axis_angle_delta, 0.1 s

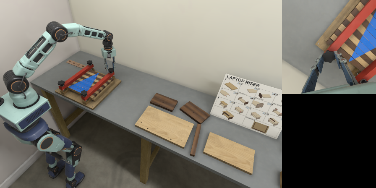R 621 -193 123, 0 0 -100, -82 57 0, 42. Base. Camera -328 -990 991, 64 35 -68, 49 -87 2

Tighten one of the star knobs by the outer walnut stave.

position: 0.0 0.0 0.0; rotation: 0.00 0.00 -1.00 1.5; gripper: 5.7
base: 0.0 0.0 0.0
